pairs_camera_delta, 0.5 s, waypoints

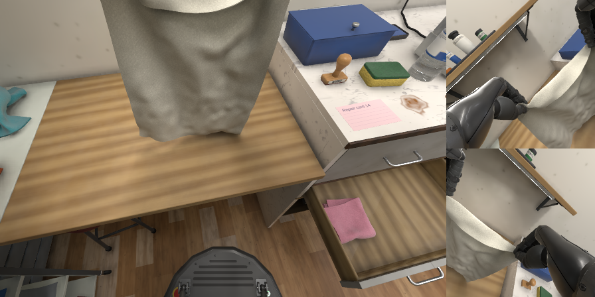R 85 -236 249, -5 32 95, -17 -94 31, 0, tips 16 46 123, 22 51 126, 2 50 126, -12 47 121, -28 49 109. L -140 -234 248, 4 32 95, -17 94 -30, 0, tips 13 -40 125, 22 -52 126, 2 -50 126, -13 -47 122, -28 -49 109. Base. Head 0 48. Camera 1261, 0 -55 -84

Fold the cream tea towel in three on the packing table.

R: thumb thumb_x=+6 thumb_y=+38 thumb_z=-26 index index_x=-4 index_y=-26 index_z=-14 middle middle_x=+3 middle_y=-15 middle_z=-8 little little_x=+0 little_y=+0 little_z=+0 | L: position x=+0 y=+0 z=+0 thumb thumb_x=+8 thumb_y=-47 thumb_z=-30 index index_x=-4 index_y=+28 index_z=-15 middle middle_x=+4 middle_y=+14 middle_z=-8 ring ring_x=+0 ring_y=+0 ring_z=+0 | base forward=+0 left=+0 turn_left=+0.0
